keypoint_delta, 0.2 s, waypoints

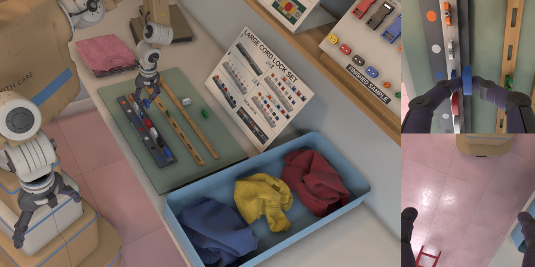R -211 803 412, 0 100 0, 63 0 77, 126, tips 0 -74 146, 0 74 147. L -49 1067 1054, 1 100 0, 85 -1 53, 5, tips 0 10 145, 0 -11 146. Base. Camera 1153, 11 75 65, 99 -14 0

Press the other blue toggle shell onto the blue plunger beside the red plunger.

R500500500500500500500500500 L490502479494501495502501500t500481490i500528484 B500500500
